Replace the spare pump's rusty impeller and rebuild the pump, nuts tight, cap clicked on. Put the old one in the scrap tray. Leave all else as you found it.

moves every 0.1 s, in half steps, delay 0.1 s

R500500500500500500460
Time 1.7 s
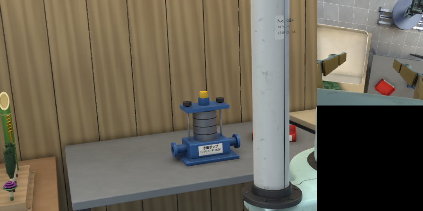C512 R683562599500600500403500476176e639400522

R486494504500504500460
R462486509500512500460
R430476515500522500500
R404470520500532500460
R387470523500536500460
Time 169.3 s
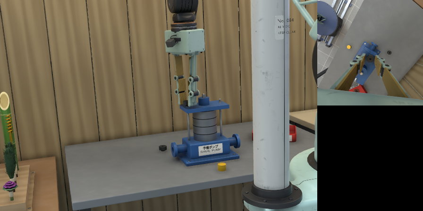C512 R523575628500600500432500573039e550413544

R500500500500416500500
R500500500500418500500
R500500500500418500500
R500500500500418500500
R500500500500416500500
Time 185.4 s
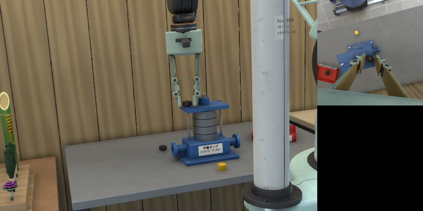C512 R523576628500600500400500498039e550413544

R500500500500418500500
R500500500500418500500
R500500500500416500500
R500500500500416500500
R500500500500418500500
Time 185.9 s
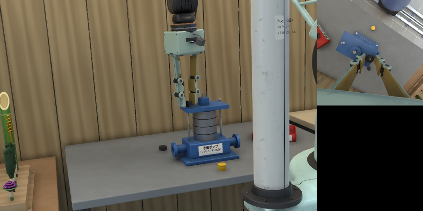C512 R523576628500600500430500429039e550413544

R500500500500418500500
R500500500500416500500
R500500500500416500500
R500500500500418500500
R500500500500418500500
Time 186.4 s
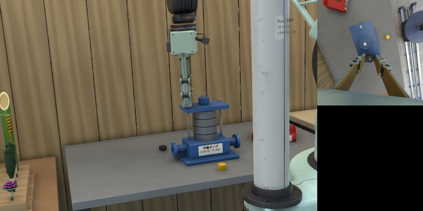C512 R523576628500600500498500400039e550413544

R500500500500416500500
R500500500500416500500
R500500500500416500500
R500500500500418500500
R500498500500418500500
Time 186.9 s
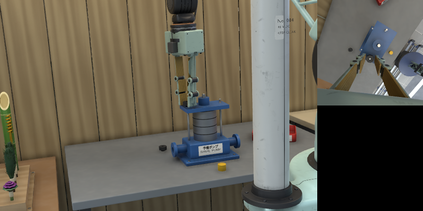C512 R523576628500600500568500427039e550413544

R500498500500420500500
R500500500500426500480
R500502500500448500500
hold
hold
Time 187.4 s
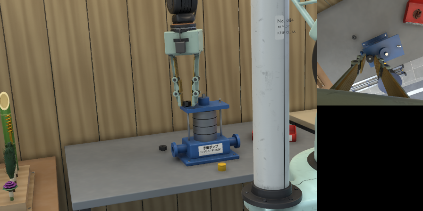C512 R523576628500600500596500471029e550413544

hold
hold
hold
R500498500500524500500
R500500500500558500500
R500500500500578500500
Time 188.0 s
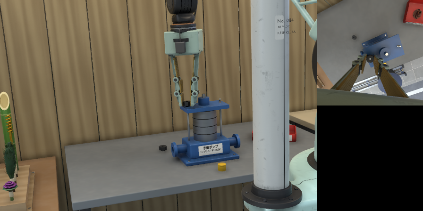C512 R522576628500600500594500465028e550413544

R500500500500582500500
R500500500500584500500
R500500500500584500500
R500500500500584500500
R502500499500584500500
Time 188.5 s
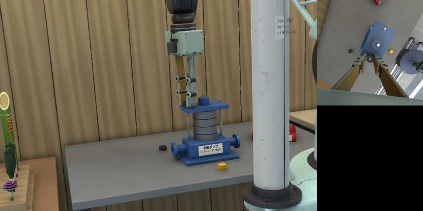C512 R522576628500600500538500408028e550413544

R502500499500584500500
R500500500500582500500
R500500500500582500500
R500500500500584500500
R502500499500584500500
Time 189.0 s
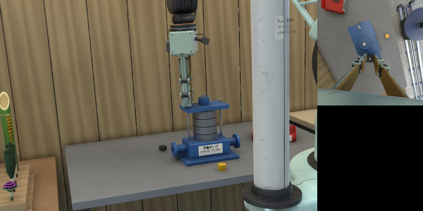C512 R522576628500600500464500407028e550414544

R502500499500584500500
R500500500500584500500
R500500500500584500500
R500500500500582500500
R502500499500582500500
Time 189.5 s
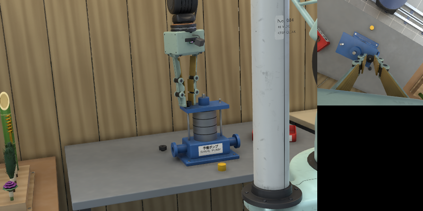C512 R523576628500600500409500459028e550414544

R502500499500584500500
R500500500500584500500
R500500500500582500500
R500500500500584500500
R500500500500584500500
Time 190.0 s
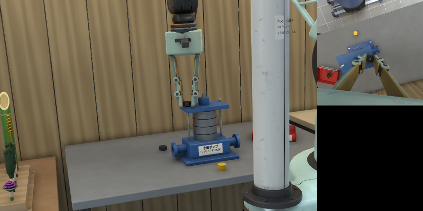C512 R523576628500600500403500526028e550413544

R500500500500584500500
R500500500500582500500
R500500500500582500500
R500500500500584500500
R500500500500584500500
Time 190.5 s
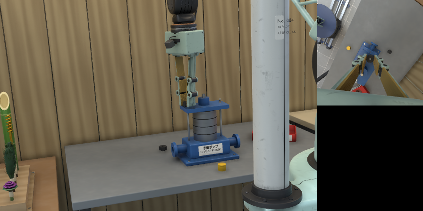C512 R523576628500600500448500586028e550413544

R500500500500584500500
R500500500500584500500
R500500500500584500500
R500500500500576500500
R500500500500546500500
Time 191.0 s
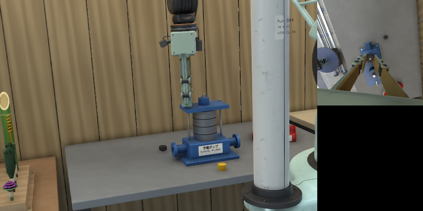C512 R523576628500600500523500597028e550413544

hold
R500500500500502500500
hold
R500500500500500500512
hold
hold
